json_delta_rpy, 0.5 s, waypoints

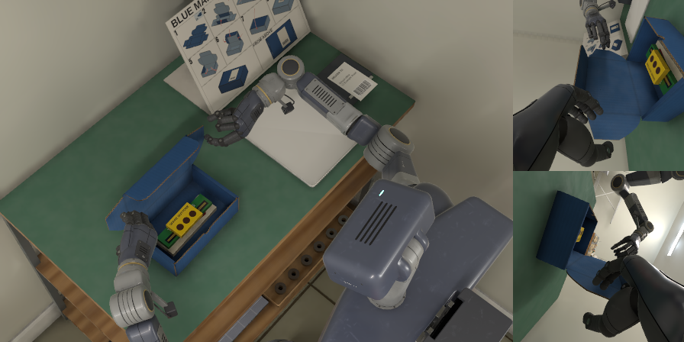R 633 -195 153, 72 61 -34, -64 77 1, 44, tips 15 17 124, 24 76 125, 6 77 125, -10 40 66, -22 39 60. L 555 152 185, 74 -6 -67, -18 94 -28, 44, tips 15 -18 124, 21 -76 125, 4 -76 125, -13 -77 121, -27 -79 109. Base. Camera -93 506 1604, 33 -40 -85, -75 -66 2

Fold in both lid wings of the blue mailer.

{"right": {"position": {"x": 0.4, "y": 0.2, "z": -0.2}, "thumb": {"thumb_x": 0.1, "thumb_y": -0.5, "thumb_z": 0.2}, "index": {"index_x": 0.0, "index_y": -0.4, "index_z": 0.5}, "middle": {"middle_x": 0.0, "middle_y": -0.6, "middle_z": 0.1}, "ring": {"ring_x": -0.8, "ring_y": 0.0, "ring_z": 0.1}, "little": {"little_x": 0.3, "little_y": 0.0, "little_z": 0.7}}, "left": {"position": {"x": 46.0, "y": 17.5, "z": -24.4}, "rotation": {"roll": 12.7, "pitch": -16.4, "yaw": -32.8}, "grip": 0.46, "thumb": {"thumb_x": 0.1, "thumb_y": 0.5, "thumb_z": 0.0}, "index": {"index_x": 0.0, "index_y": -0.1, "index_z": 0.0}, "middle": {"middle_x": 0.0, "middle_y": 0.3, "middle_z": 0.0}, "ring": {"ring_x": 0.0, "ring_y": 0.1, "ring_z": 0.0}, "little": {"little_x": 0.0, "little_y": -0.2, "little_z": 0.1}}, "base": {"forward": 0.1, "left": 0.1, "turn_left": 0.0}}
